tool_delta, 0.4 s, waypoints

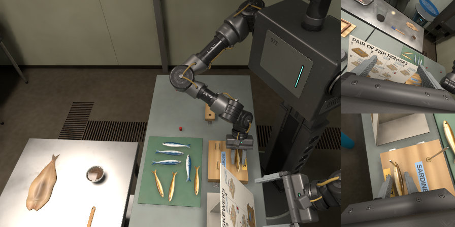R 204 1112 624, -4 88 -48, -100 0 9, 34. L 187 749 289, -75 64 14, -3 -25 97, 110. Base. Camera 1164, -6 77 64, 100 8 0

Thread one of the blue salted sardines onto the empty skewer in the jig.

R503539472489500521500 L500500500 B500500500
